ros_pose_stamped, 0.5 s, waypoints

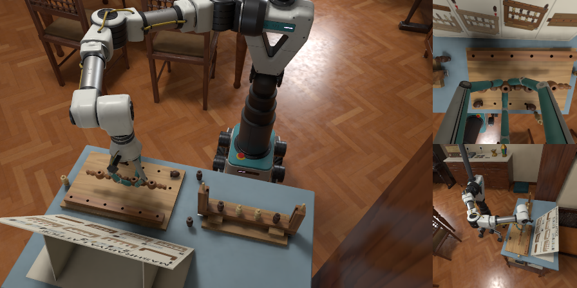R 637 -356 890, 4 1 -100, -52 -85 -3, 18, tips 0 -11 198, 12 7 198, -18 11 199. Base. Camera 1143 -53 1758, -63 -8 -77, -18 98 5
pose: {position: {x: 0.6370, y: -0.3560, z: 0.8897}, orientation: {x: -0.962, y: 0.273, z: -0.016, w: 0.010}}
gripper: {position: 0.0181}
thumb: {thumb_x: 0.0000, thumb_y: -0.0114, thumb_z: 0.1978}
index: {index_x: 0.0118, index_y: 0.0069, index_z: 0.1981}
middle: {middle_x: -0.0184, middle_y: 0.0108, middle_z: 0.1993}
base: {forward: 0.0000, left: 0.0000, turn_left: 0.000}

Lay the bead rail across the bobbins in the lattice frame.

pose: {position: {x: 0.6185, y: -0.2522, z: 0.9700}, orientation: {x: -0.962, y: 0.272, z: -0.014, w: 0.009}}
gripper: {position: 0.0039}
thumb: {thumb_x: 0.0000, thumb_y: 0.0038, thumb_z: 0.1923}
index: {index_x: -0.0104, index_y: -0.0031, index_z: 0.1891}
middle: {middle_x: 0.0071, middle_y: -0.0041, middle_z: 0.1885}
base: {forward: -0.0003, left: -0.0004, turn_left: 0.000}
